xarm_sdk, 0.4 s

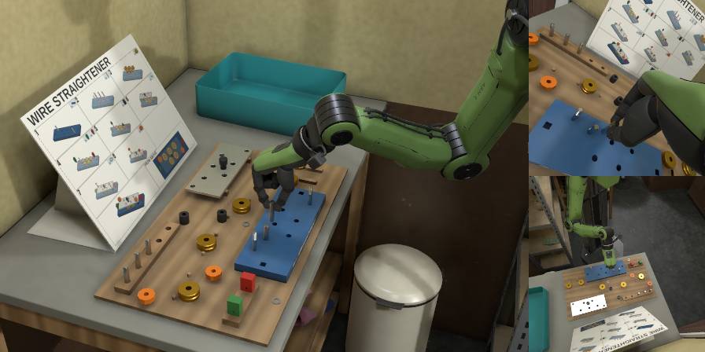R 444 -299 103, 0 0 -100, 83 -55 0, 0, tips 15 36 124, 16 55 125, 7 45 63, -10 43 55. Base. Camera 621 657 808, -14 -82 -55, -99 15 2
arm.set_servo_cartesian([444.2, -298.8, 103.0, 179.7, 0.1, 56.5])
arm.set_gripper_position(0)
arm.move_thumb(15.1, 35.7, 124.1)
arm.move_index(16.1, 55.3, 125.4)
arm.move_middle(6.9, 44.8, 62.9)
arm.move_ring(-10.1, 43.1, 55.2)
base.move(0.0, 0.0, 0.0)

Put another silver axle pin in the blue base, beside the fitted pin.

arm.set_servo_cartesian([411.0, -294.4, 72.3, 180.1, 0.2, 58.7])
arm.set_gripper_position(4)
arm.move_thumb(16.9, 47.7, 119.8)
arm.move_index(18.3, 43.4, 120.7)
arm.move_middle(6.8, 44.2, 63.0)
arm.move_ring(-10.1, 42.7, 55.6)
